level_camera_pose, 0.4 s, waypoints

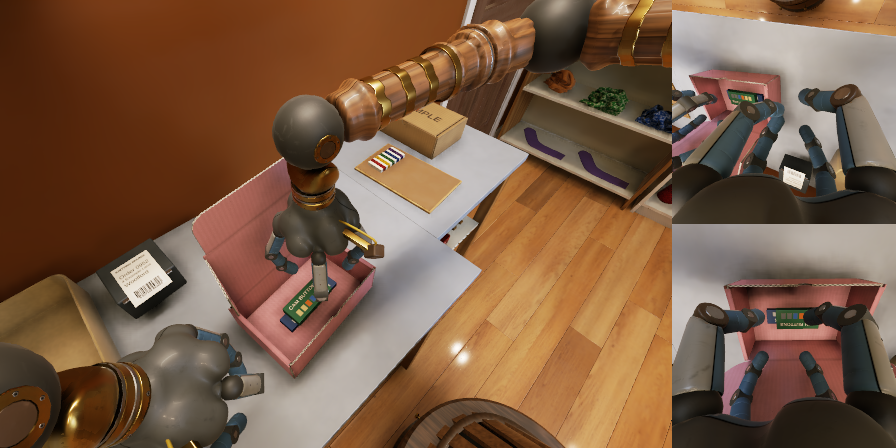R -34 488 306, 0 100 0, -100 0 -8, 81, tips 0 -50 179, 50 0 178, 0 50 179, -50 0 179. L -139 457 97, 23 94 26, 11 25 -96, 35, tips 0 42 181, 13 0 179, 0 -13 179, -49 1 183. Base. Camera 623, -1 77 64, 100 1 0
R491622327500600500400500492081t500500500i500500500m500500500r500500500 L465614274523594526511525404035t500500500i500500500m500500500r500500500 B500500500

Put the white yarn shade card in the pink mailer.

R516621354500600500400500496105t500488500i512500500m500512500r488500500 L465614274523594526511525404034i500500499r501500499
